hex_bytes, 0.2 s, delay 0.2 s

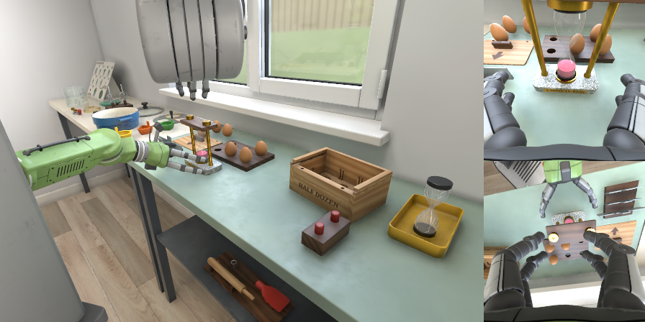R -149 138 774, 0 100 0, -57 0 82, 60, tips 18 -38 147, 18 38 146, -18 38 147, -18 -37 147. L -188 341 765, 66 42 62, 69 0 -73, 126, tips 19 90 136, 18 -89 137, -18 -90 136, -18 93 134. Base. Camera 390, -2 43 90, 100 4 0

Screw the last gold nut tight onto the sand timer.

8008008008008008008648008008008008008008008008008008008008B3804680800800800000800800800800800800800800800800800800800800800
